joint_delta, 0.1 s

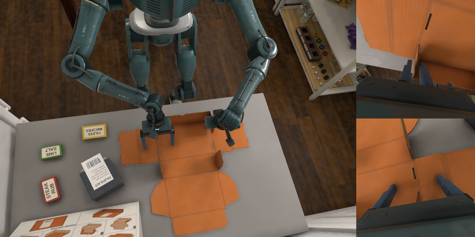R joints 64 29 -85 90 41 -69 70, 555 -103 19, 47 2 -88, -1 -100 -3, 104. L joints 73 19 -81 60 88 -101 41, 505 131 66, -34 0 -94, 0 -100 0, 20. Torso joints 419. Base. Camera 850 -157 1035, -36 14 -92, 17 98 8

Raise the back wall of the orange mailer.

R483494490477492524500501 L531543495601463551552495 T499 B500500500
